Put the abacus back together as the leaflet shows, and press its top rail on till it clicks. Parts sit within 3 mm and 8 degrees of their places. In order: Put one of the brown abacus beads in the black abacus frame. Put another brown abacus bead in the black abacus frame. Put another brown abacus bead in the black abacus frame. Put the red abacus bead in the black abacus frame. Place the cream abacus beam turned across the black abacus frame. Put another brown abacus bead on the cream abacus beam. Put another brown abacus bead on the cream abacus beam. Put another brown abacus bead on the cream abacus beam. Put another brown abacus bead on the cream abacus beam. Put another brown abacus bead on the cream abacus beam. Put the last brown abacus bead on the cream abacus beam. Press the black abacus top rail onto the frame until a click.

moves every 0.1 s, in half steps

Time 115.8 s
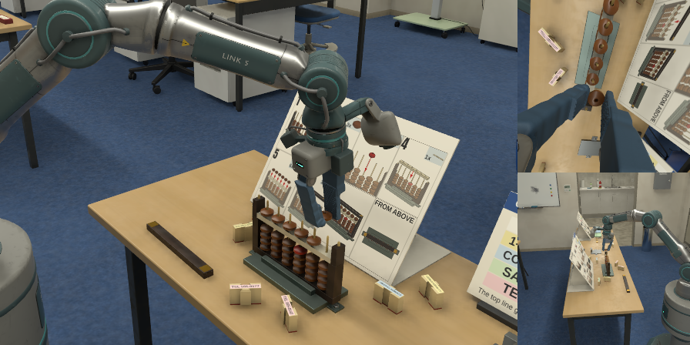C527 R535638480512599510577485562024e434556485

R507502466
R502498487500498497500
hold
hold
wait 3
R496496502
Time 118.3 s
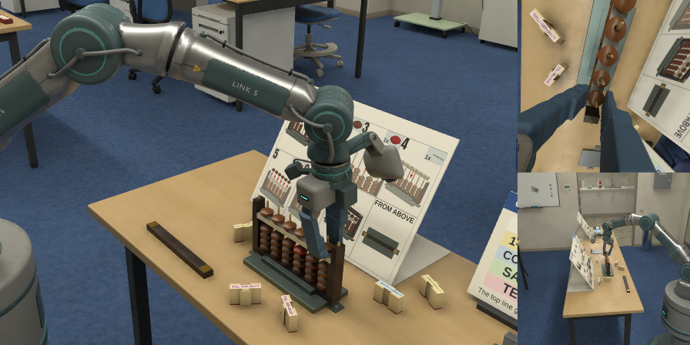C527 R536651477509599507577488563024e438562483

hold
hold
R499492502
R499478502
R498460503500500500496
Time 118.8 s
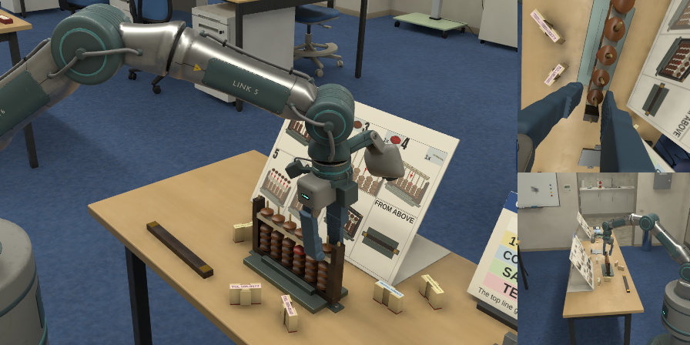C527 R536650477509599507577488563034e438562484

R490438507
R476430515
R446450532
R418480546500502500500
R403498552
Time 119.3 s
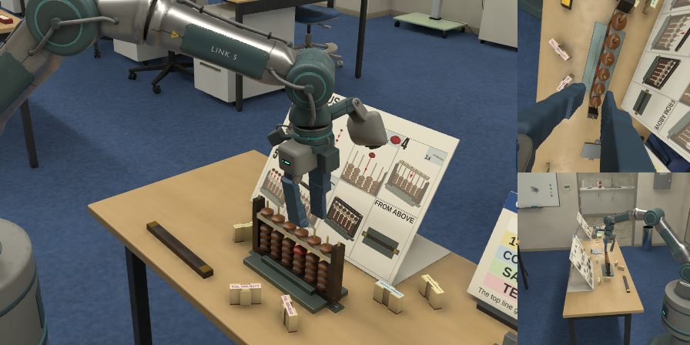C527 R526638483510599507577488562030e427550487

R402506552
R403512550502502501500
R405516552
R406524551
R409534551500500500500
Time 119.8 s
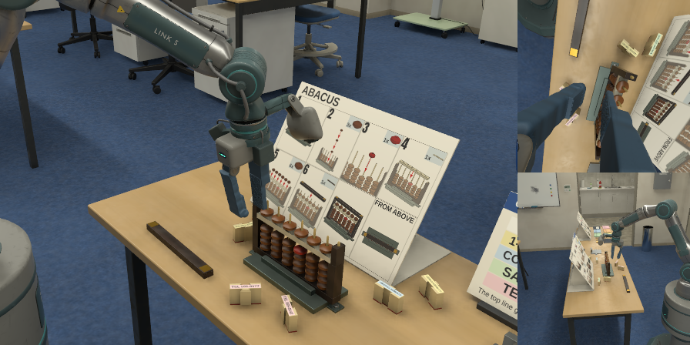C527 R500642497510599508578487561030e409536493

R412544547
R415548547
R417552547502502501500
R419554545
R417554544
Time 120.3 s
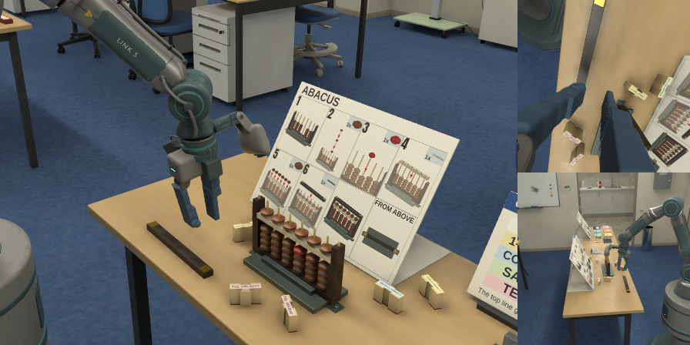C527 R478657510511599508578487561030e399531497

R421550543
R440538534501500498500
R461524521
R479510510
hold
